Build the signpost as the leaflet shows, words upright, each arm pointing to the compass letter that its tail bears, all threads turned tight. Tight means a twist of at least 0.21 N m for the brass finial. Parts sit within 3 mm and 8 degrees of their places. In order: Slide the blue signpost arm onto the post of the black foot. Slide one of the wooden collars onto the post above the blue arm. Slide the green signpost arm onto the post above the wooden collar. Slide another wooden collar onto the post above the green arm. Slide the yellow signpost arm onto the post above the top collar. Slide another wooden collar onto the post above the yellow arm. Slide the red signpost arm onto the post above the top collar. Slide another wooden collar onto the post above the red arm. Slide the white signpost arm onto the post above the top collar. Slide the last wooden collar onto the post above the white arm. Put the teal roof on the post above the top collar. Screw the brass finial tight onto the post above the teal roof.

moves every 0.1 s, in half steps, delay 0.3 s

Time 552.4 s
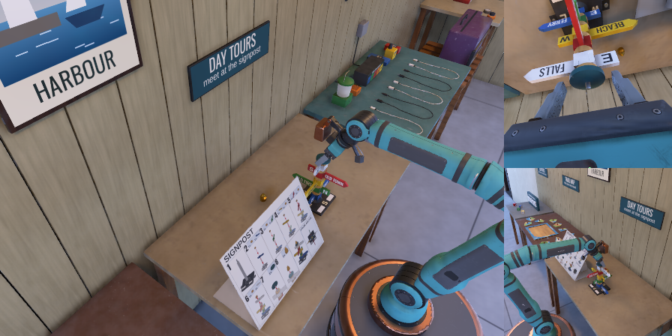C545 R570746508462588528442500419075

R485456489496486495500
R456476497493478490500
R433498501491474487477
R413528504490468483500
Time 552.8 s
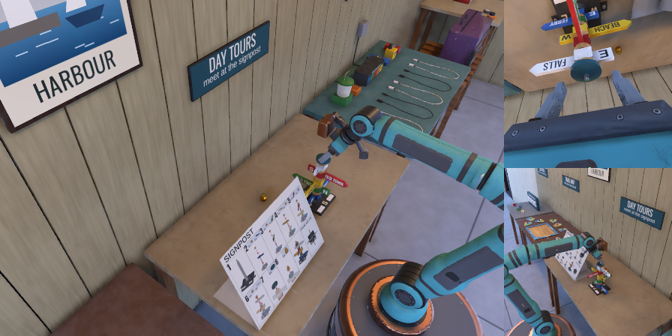C545 R572739506462588527443501418075

R399552503491462480500
R396574502491460478500
R400584498492460475500
R404592498492462475500
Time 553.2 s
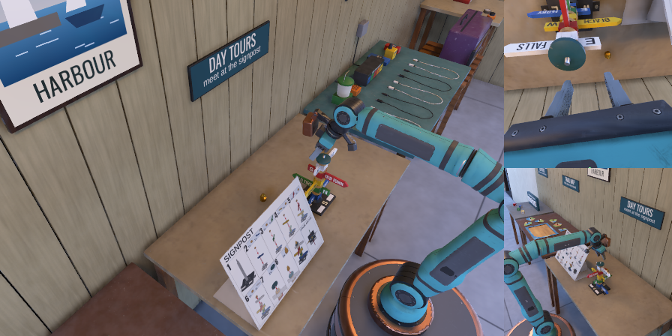C545 R559740507466593516459500409052

R406596498494462477500
R410600498497462476500
R413602498499464478500
R417604496500466478500
